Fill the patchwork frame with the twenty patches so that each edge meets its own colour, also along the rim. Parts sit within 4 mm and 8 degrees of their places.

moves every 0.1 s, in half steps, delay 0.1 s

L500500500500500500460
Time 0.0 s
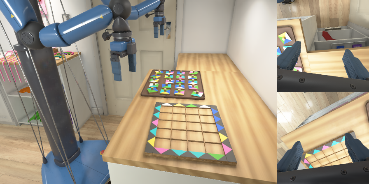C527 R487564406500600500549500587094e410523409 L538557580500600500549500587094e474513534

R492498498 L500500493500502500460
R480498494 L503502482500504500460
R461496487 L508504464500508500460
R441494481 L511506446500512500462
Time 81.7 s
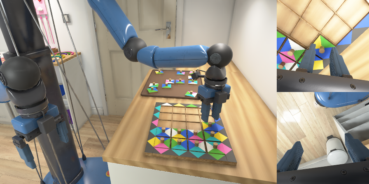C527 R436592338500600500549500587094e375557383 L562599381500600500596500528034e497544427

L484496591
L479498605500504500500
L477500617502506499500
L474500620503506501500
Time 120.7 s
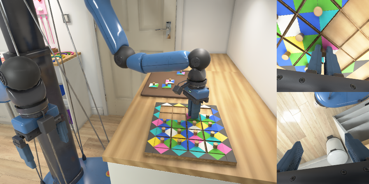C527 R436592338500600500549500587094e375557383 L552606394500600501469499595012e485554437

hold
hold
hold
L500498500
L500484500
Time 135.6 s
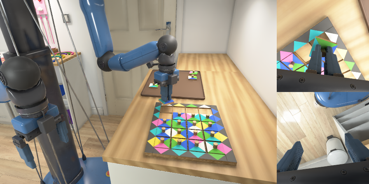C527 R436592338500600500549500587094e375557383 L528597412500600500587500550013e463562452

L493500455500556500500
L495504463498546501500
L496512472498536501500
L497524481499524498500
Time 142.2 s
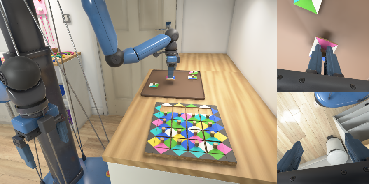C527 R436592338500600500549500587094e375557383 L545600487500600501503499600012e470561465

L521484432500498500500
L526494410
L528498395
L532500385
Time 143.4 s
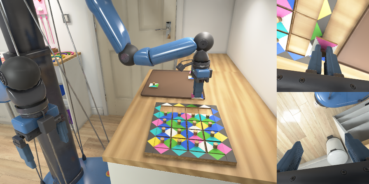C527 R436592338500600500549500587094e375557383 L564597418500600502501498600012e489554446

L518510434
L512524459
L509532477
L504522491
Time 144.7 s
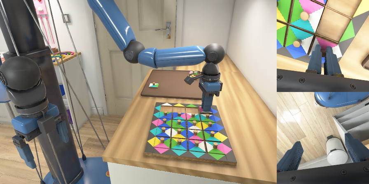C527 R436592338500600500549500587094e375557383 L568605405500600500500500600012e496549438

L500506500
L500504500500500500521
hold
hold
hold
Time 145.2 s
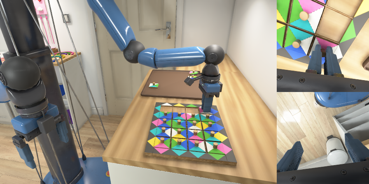C527 R436592338500600500549500587094e375557383 L568606405500600500500500600012e496549438

hold
hold
L498498501
L498484501
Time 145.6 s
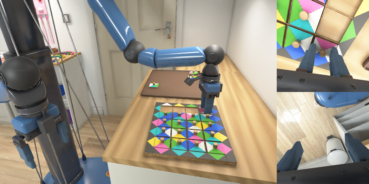C527 R436592338500600500549500587094e375557383 L568606405500600500500500600033e496549439

L501468502
L502464511500496500500
L504470526500490500500
L507480548500482500500
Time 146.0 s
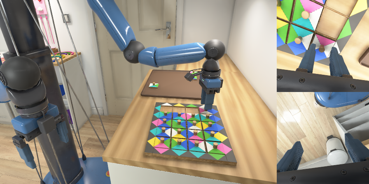C527 R436592338500600500549500587094e375557383 L568601406500600500499500600033e496549439

L512488571500474500500
L514494593501466502500
L517498610501460502500
L521500619500458500500
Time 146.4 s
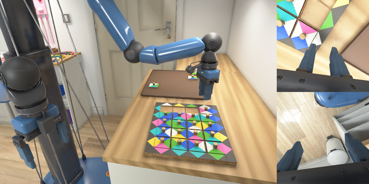C527 R436592338500600500549500587094e375557383 L571598421500600500480500598033e496551445

L521500624502456499500
L520500625502454499500
L520500625500454500500
L521500626500454500500
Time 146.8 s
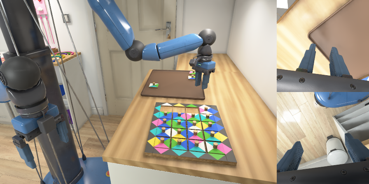C527 R436592338500600500549500587094e375557383 L575598448500600500448500585033e497551455

L521498626503454501500
L521498626503454501500
L521500624500454500500
L520500625500454500500
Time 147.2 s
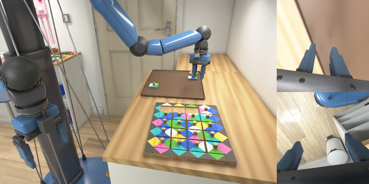C527 R436592338500600500549500587094e375557383 L580598476499600500421499561033e502548466

L520498622502456499500
L519498616502458499500
L518498607502460499500
L515502587502468499500
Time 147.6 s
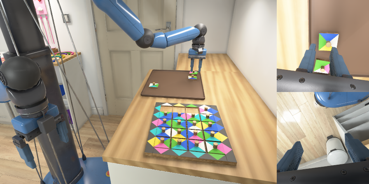C527 R436592338500600500549500587094e375557383 L584598504499600500405499531033e509540478

L511506566502476499500
L508514542500484500500
L503520524500492500500
L501514509502496499500
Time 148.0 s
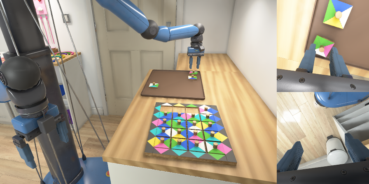C527 R436592338500600500549500587094e375557383 L587600519499600500401499511033e515531487

hold
hold
hold
L500516500
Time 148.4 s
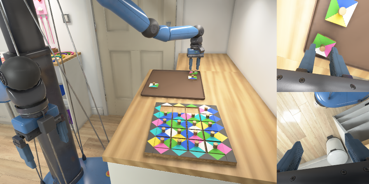C527 R436592338500600500549500587094e375557383 L587602521500600500400500509033e515531488

L500530500
L500526500
L500516500500500500473
hold
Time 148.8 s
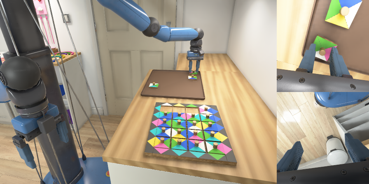C527 R436592338500600500549500587094e375557383 L587606521500600500400500509033e517529488

L500500500
L500500500
hold
hold
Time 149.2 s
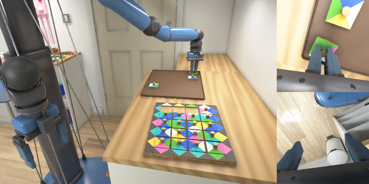C527 R436592338500600500549500587094e375557383 L587607520499600500400499509013e517529488

L500496500
L500480500
L499464498500502500500
L496460490500506500500
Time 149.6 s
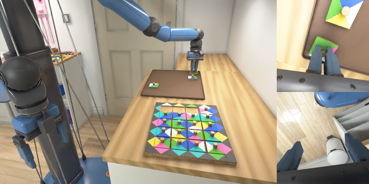C527 R436592338500600500549500587094e375557383 L587605521500600500400500509012e516530488

L494462480500514500500
L489474464500526500500
L485486450500538500500
L482496434499550503500
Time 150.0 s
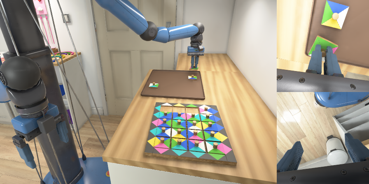C527 R436592338500600500549500587094e375557383 L587598517500600501402500517012e512535485

L479498421499558503500
L474500414500564500500
L472500411500566500500
L474500410498566501500
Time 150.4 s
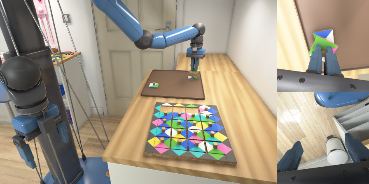C527 R436592338500600500549500587094e375557383 L581597499500600501420499560012e505544475

L475500412498568501500
L474500410500568500500
L476500409500566500500
L474500410498566501500
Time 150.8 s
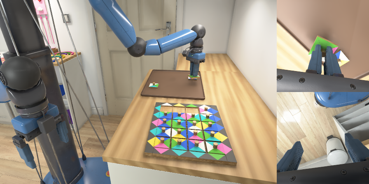C527 R436592338500600500549500587094e375557383 L575597479500600501461499592012e497551466

L474500410498568501500
L474500410500568500500
L475500412500566500500
L475500412498566501500
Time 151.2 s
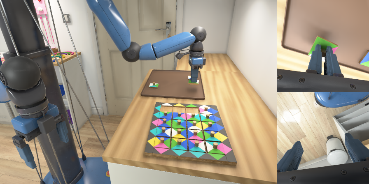C527 R436592338500600500549500587094e375557383 L570597459500600501513499599012e491554459

L474500410498568501500
L474500410500568500500
L474500410500566500500
L474500410498566501500
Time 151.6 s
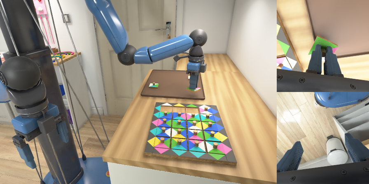C527 R436592338500600500549500587094e375557383 L564597439501600501561499579012e487556452

L475500412498566501500
L478500417498564501500
L480500423500558500500
L481504436499546498500
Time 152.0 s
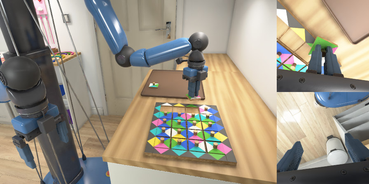C527 R436592338500600500549500587094e375557383 L558597419500600501592500539012e485556446

L486510452497536499500
L491524470498524501500
L497532483500512500500
L497524492500506500500
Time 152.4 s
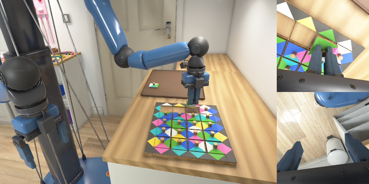C527 R436592338500600500549500587094e375557383 L555600408501600500599499511012e484556443

hold
hold
hold
L501504502
L501510502500498500500
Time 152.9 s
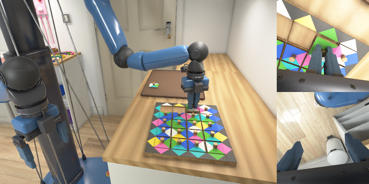C527 R436592338500600500549500587094e375557383 L555603407501600500600499509012e484556443

L501510502
L499506503
L499504503
L500506500
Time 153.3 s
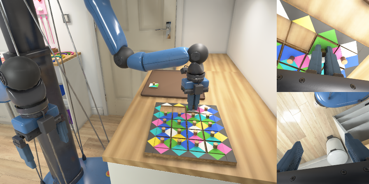C527 R436592338500600500549500587094e375557383 L555605407500600500600500510012e484556443

L500506500
L500504500500500500521
hold
hold
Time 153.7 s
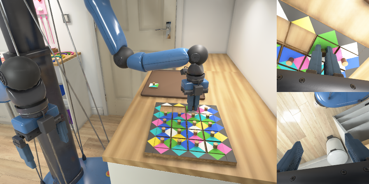C527 R436592338500600500549500587094e375557383 L555606407501600500600499509012e484556443

hold
hold
hold
L500498500
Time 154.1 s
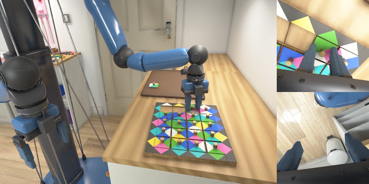C527 R436592338500600500549500587094e375557383 L555606407501600500600499510033e484556443

L500484500
L501468502
L502464511500498500500
L506468525500494500500
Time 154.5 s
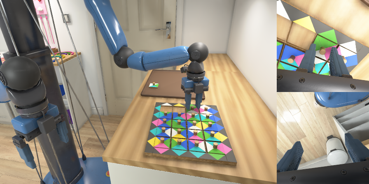C527 R436592338500600500549500587094e375557383 L555603407500600500600500509033e484556443

L512478545500490500500
L517488565500486500500
L523496585500480500500
L527498599500476500500
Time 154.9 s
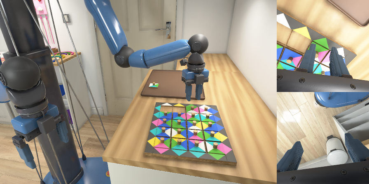C527 R436592338500600500549500587094e375557383 L557598417501600500599499517033e485556446

L529500609500476500500
L529500614500476500500
L529500614502474499500
L532500615503472501500
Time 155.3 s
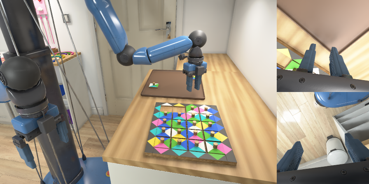C527 R436592338500600500549500587094e375557383 L564598441501600499594500535033e487556454

L532500615501474502500
L532498615500474500500
L532498615502474499500
L531500613502474499500
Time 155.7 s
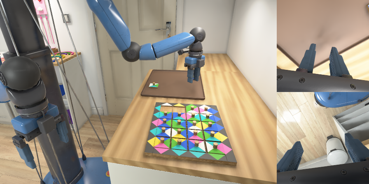C527 R436592338500600500549500587094e375557383 L571598466500600499584500554033e493553462

L528500605502476499500
L526498597502478499500
L522500580502482499500
L517506560502486499500
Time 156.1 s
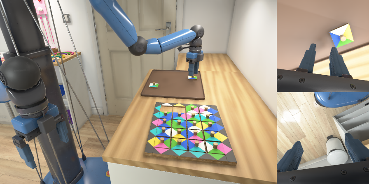C527 R436592338500600500549500587094e375557383 L578598490500600500573500568033e500548471

L510516539502490499500
L507522522500494500500
L504514510
hold
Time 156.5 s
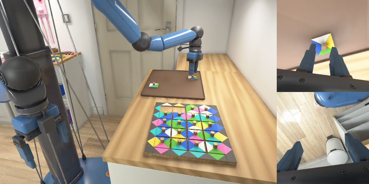C527 R436592338500600500549500587094e375557383 L580601500500600500567500574033e504545476

hold
hold
hold
L497516499
L497530499
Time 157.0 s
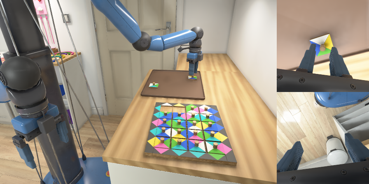C527 R436592338500600500549500587094e375557383 L580602500501600500567499574033e504545476

L500528500
L501516502500500500474
L500506500
hold
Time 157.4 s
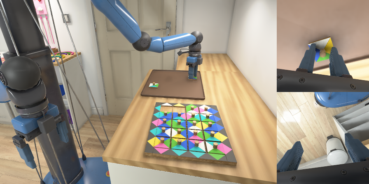C527 R436592338500600500549500587094e375557383 L580607500500600500567500574033e504545476

hold
hold
hold
hold
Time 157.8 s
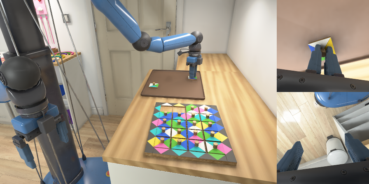C527 R436592338500600500549500587094e375557383 L580607500500600500567500574013e504545476

hold
L500496500
L500480500
L499464498
L494458490
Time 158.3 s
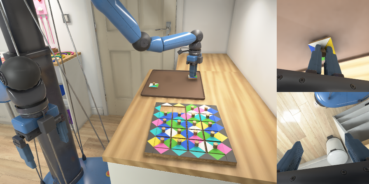C527 R436592338500600500549500587094e375557383 L580604500500600500567500574012e504545476

L488462477
L482474457
L475486438
L465494418
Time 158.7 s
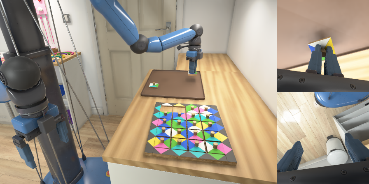C527 R436592338500600500549500587094e375557383 L577597493500600500567499574012e501547473

L457498402500498500500
L453500392
L454500390
L453500388
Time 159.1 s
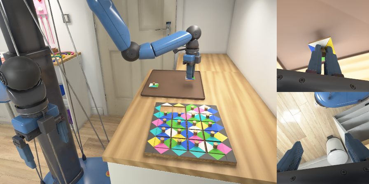C527 R436592338500600500549500587094e375557383 L568597471501600501566499575012e491554464

L451502389
L451502389
L453500388498498501500
L453500388
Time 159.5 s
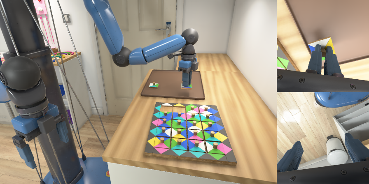C527 R436592338500600500549500587094e375557383 L557597446501600501566499575012e481558456

L454500390
L455500396
L461500404
L469506420
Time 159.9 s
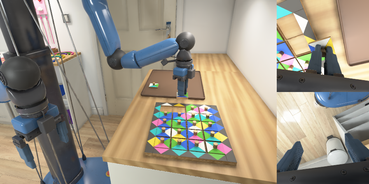C527 R436592338500600500549500587094e375557383 L546597422501600501566499575012e475560451

L475512438
L484526460
L491534478
L496522490500498500500
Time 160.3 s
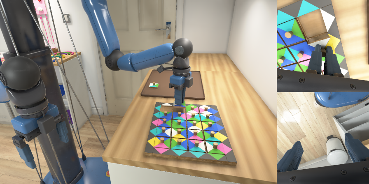C527 R436592338500600500549500587094e375557383 L541601411500600501566499575012e473560448

L499508498
hold
hold
L502504499
